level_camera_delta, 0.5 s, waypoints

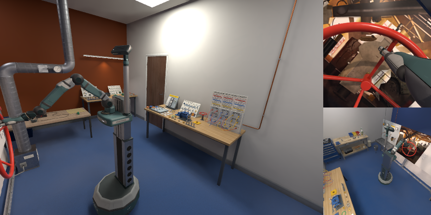R -1044 483 822, -36 85 -37, -63 -52 -58, 30, tips 55 104 74, 16 144 95, 3 154 102. Base. Camera 1711, 2 28 96, 100 -5 0

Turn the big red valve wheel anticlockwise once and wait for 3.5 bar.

R569579425503484501499t500500500i517498503m501500501 B500500502
